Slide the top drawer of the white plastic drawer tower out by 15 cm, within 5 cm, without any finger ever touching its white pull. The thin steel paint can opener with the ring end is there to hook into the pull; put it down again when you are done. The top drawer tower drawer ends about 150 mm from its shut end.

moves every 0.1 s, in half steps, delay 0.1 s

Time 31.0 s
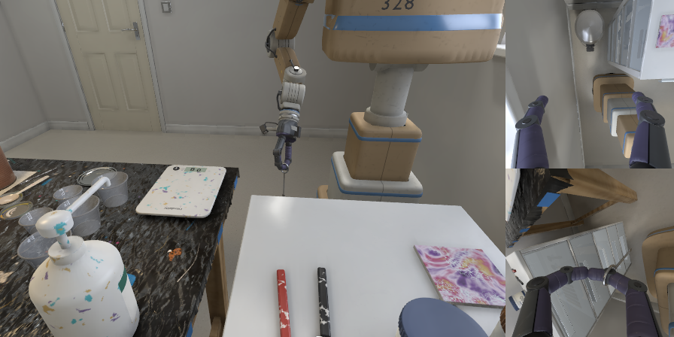C529 R520601427483578440541561567000t500491630i500504628e525526523 L663524348500600500401500511126t500575646i500426647e693443392

R496484482499510492500
R497476473498512490500
R495468465498518486500
R494462457498522481500
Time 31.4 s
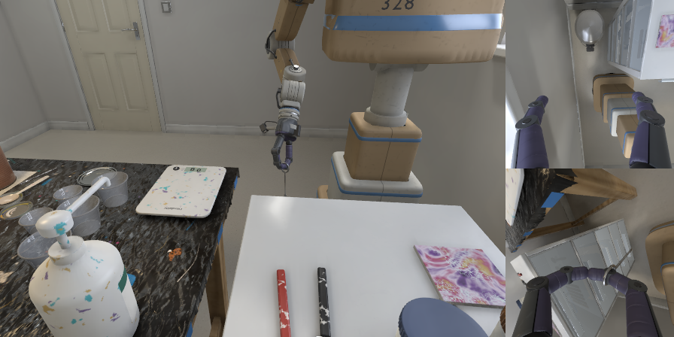C529 R519598423483578440549559564000t500491630i500504628e525528521 L663524348500600500401500511126t500575646i500426647e693443392

R492456449497526479500
R493450444497528479500
R494444448497528479500e502534451
R496438451497528479500e498532451
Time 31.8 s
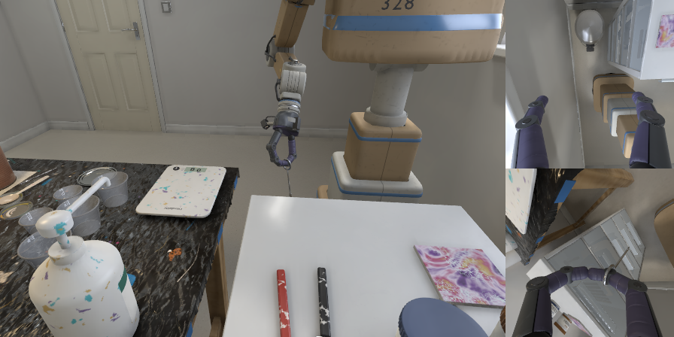C529 R518589412483580442568552552000t500491630i500504628e524534513 L663524348500600500401500511126t500575646i500426647e693443392

R498434457497526479500e496530447
R499428459497528479500e512534440
R503420463495528480500e518534433
R504418465495526480500
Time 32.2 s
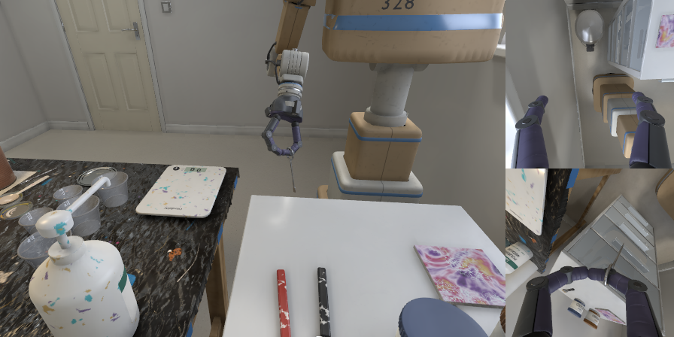C529 R517576402484581444585540535000t500491630i500504628e525540502 L663524348500600500401500511126t500575646i500426647e693442392

R503426463497524484500
R503432457499524483500
R500448452502520484500
R502462445504518485500
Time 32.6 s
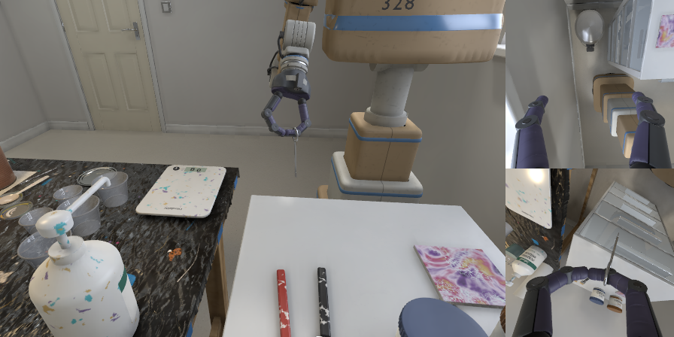C529 R518560394485582445594529517000t500491630i500504628e526546484 L663524348500600500401500511126t500575646i500426647e693443392

R499476435505516487500
R497488429506512489500
R497498425508510488500i500499500
R495502421508510488500
